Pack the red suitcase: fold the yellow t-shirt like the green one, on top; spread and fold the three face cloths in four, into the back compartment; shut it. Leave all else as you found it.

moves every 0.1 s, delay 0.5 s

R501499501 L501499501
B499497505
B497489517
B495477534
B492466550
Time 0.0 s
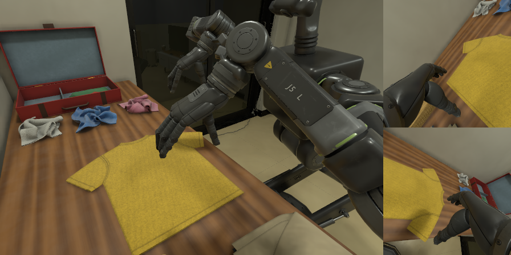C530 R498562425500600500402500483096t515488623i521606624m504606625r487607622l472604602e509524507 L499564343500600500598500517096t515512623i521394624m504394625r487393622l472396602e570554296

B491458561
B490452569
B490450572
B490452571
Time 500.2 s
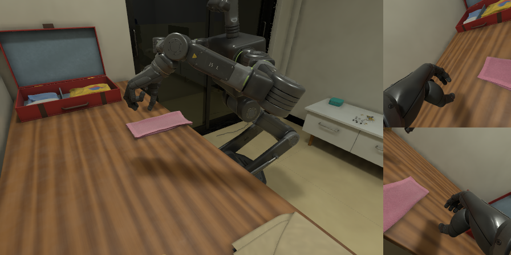C530 R451586496477596482425471440044t515517624i521577625m504576626r488577622l473578610e453553595 L461569404490599501599510497030t515476625i524431625m506431625r490460566l479461559e560551383

B485503516
B469507533
B454509548
B446511555
B443511558
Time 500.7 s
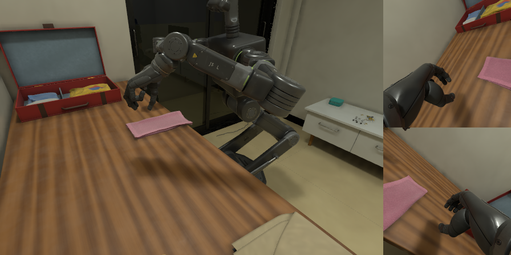C530 R450586497477596482424470442044t515517624i521577625m504576626r488577622l473578610e453553596 L461569404490599501599510496030t515476625i524431625m506431625r490460566l479461559e560551383

B448510553
B460508542
L494501502 B476505526
hold
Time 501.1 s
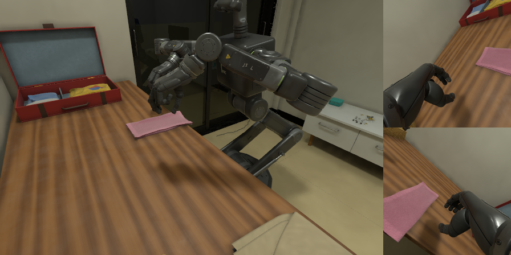C530 R467586488479596479431470434044t515517624i521577625m504576626r488577622l473578610e459553588 L487569396490599499599510506030t515476625i524431625m506431625r490460566l479461559e583551384

hold
hold
hold
hold
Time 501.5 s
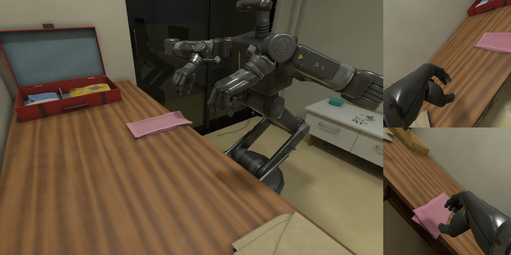C530 R494586478481595477441470425044t515517624i521577625m504576626r488576622l473578610e472553575 L526568390489599498598511519030t515476625i524431625m506431625r490460566l479461559e624551392

L504497502
hold
hold
hold
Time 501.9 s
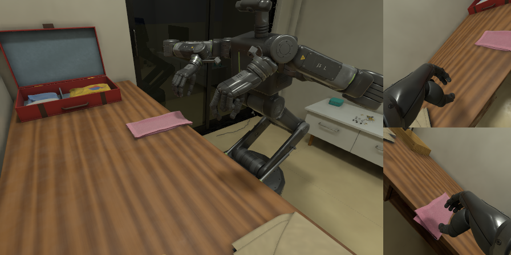C530 R492587477482596477441471425044t515517624i521577625m504576626r488577622l473578610e473553573 L525570389490600498598510520030t515476625i524431625m506431625r490460566l479461559e628551393

hold
hold
R502502500498502502500
R503506499495504505500
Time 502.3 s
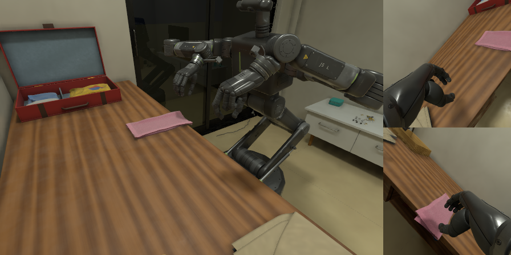C530 R494586477482595477441470425044t515517624i521577625m504576626r488576622l473578610e473553573 L527569389490599498597510520030t515476625i524431625m506431625r490460566l479461559e628551393

R505511498493506508500
R505514497491508510500
R506518497490509510500
R506520498489509510500
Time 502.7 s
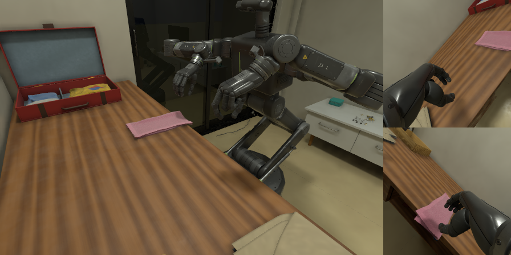C530 R493586477481595477441470425044t515517624i521577625m504576626r488577622l473578610e473553573 L527569389490599498597510520030t515476625i524431625m506431625r490460566l479461559e628551393

R505521499489509511500e506527478
R504521500489509511500e507526478
R503522501489509511500e509527479
R503525502490508512500
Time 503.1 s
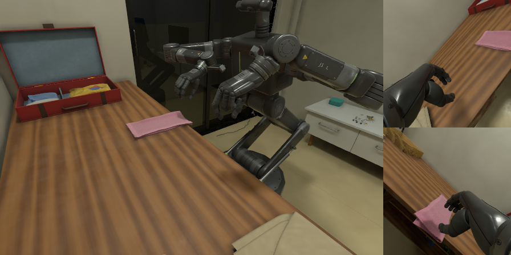C530 R495591475469590470439457434044t515517624i521577625m504576626r488577622l473578610e473558568 L527569389490599498597510520030t515476625i524431625m506431625r490460566l479461559e628551393

R503527502491508513500e513535486
R502527503491507512500e516539493
R500526501492505510500e516538500
R496524499494504509500e514533505
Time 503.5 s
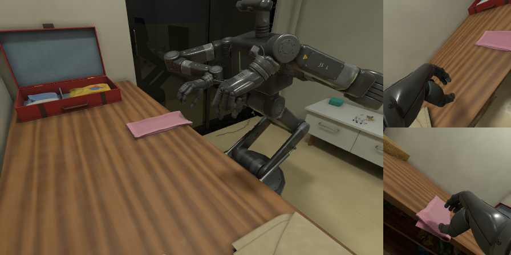C530 R496598474454581462439441448044t515517624i521577625m504576626r488577622l473578610e475569559 L527569389490599498597510520030t515476625i524431625m506431625r490460566l479461559e628551393

R493518497496502506500e511523506
R492511496498501503500e506513507
R490505495499500501500e504509509
R488501494e504509510
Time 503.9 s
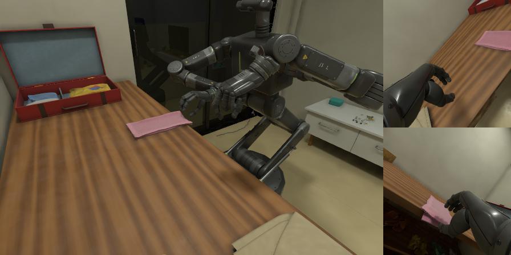C530 R496610475437565458445424464044t515517624i521577625m504576626r488577622l473578610e480582554 L527569389490599498597510520030t515476625i524431625m506431625r490460566l479461559e628551393

R489498495e503507509
R491495496e502504506
R495492497
R498490499
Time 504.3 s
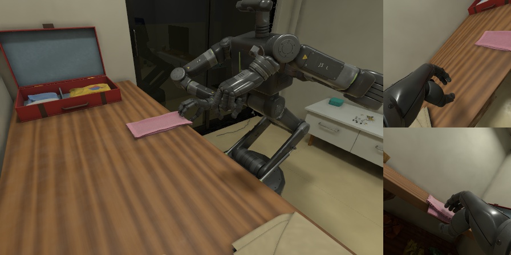C530 R493616473431558457450419469044t515517624i521577625m504576626r488577622l473578610e484592556 L527569389490599498597510520030t515476625i524431625m506431625r490460566l479461559e628551393

R500489501
R500488501
R499489501
R499491501
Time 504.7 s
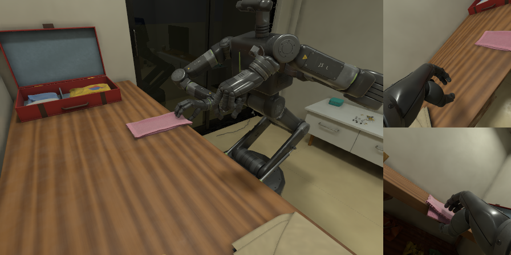C530 R489616470431558457450419469044t515517624i521577625m504576626r488577622l473578610e485595559 L527569389490599498597510520030t515476625i524431625m506431625r490460566l479461559e628551393

hold
R500497501
hold
hold
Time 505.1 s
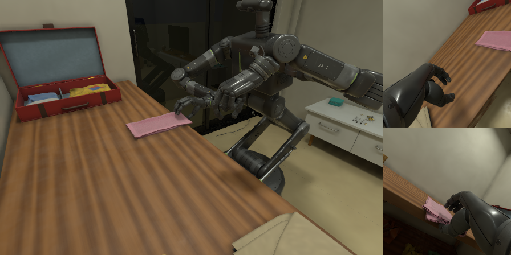C530 R489612470431558457450419469044t515517624i521577625m504576626r488577622l473578610e485594560 L527569389490599498597510520030t515476625i524431625m506431625r490460566l479461559e628551393

hold
Rt500505500i500495500m500494500r500495500l500497500
R501500501
Rt500505500i500495500r500495500l500497500
R501501502t500504500i500495500m500494500r500494500l500496500
Rt500504500i500495500m500494500r500494500
R501501502i500495500m500494500r500494500l500496500
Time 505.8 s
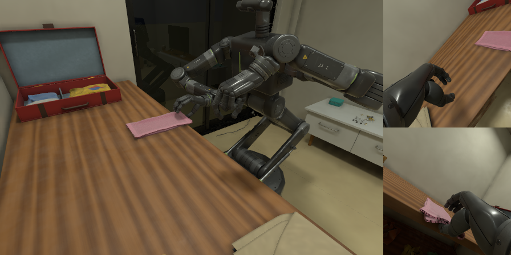C530 R488610470431558457450419469044t515517624i521577625m504576626r488577622l473578610e484593560 L527569389490599498597510520030t515476625i524431625m506431625r490460566l479461559e628551393

Rt500504500i500495500m500494500r500494500l500496500
R501500501t500504500i500495500m500494500r500494500l500496500
R501500501t500504500i500495500m500494500r500494500l500495500
R501500502t500504500i500495500m500494500r500494500l500495500
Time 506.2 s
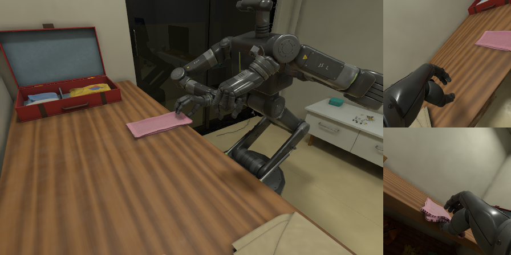C530 R489610470431558457450419469033t515522624i521571625m504570626r488571622l473575610e484594560 L527569389490599498597510520030t515476625i524431625m506431625r490460566l479461559e628551393

R501500502t500504500i500495500m500494500r500494500l500494500
R501500502t500504500i500495500m500494500r500494500l500494500e503505502
R501501501t500505500i500495500m500494499r500494500l500494500e505508504
R501501502t500505500i500494500m500494499r500494500l500494500e505509505
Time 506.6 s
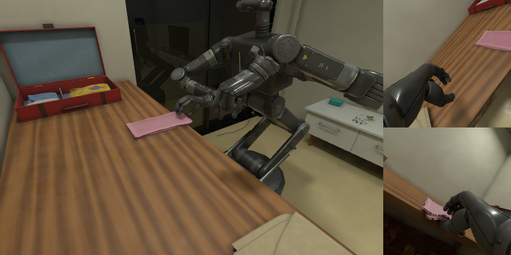C530 R489611470431558457450419469021t515527624i521564625m504562626r488563622l473570610e485594560 L527569389490599498597510520030t515476625i524431625m506431625r490460566l479461559e628551393

Rt500505500i500494500m500494500r500494499l500494500
Rt500505500i500494500r500495499l500494500
Rt500507500i500493499l500494500
Rt500508499i500493498l500494500
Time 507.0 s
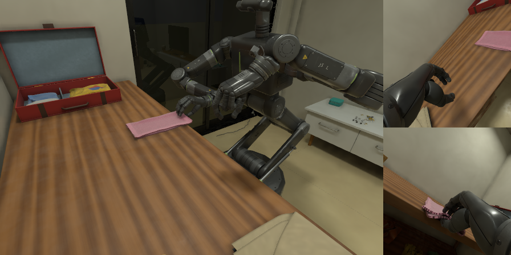C530 R489611470431558457450419469010t515531624i521559626m504555626r488556622l472563610e485595560 L527569389490599498597510520030t515476625i524431625m506431625r490460566l479461559e628551393

Rt500509498i499494498m501496498l501495499
Rt501515495i499492497m501494497
Rt501521493i498489496m501493496
hold
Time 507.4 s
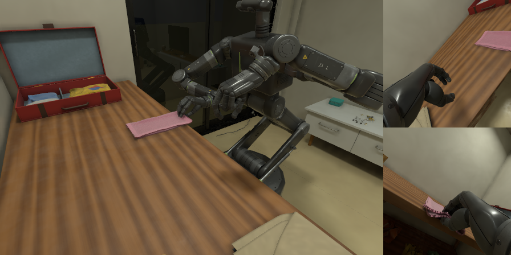C530 R489612471431558457450419469003t515533625i521553626m503550627r488548621l472556610e486597561 L527569389490599498597510520030t515476625i524431625m506431625r490460566l479461559e628551393

hold
R499492500502500497500
R498485499504500494500
R496477498506500490500
R495474498508500488500
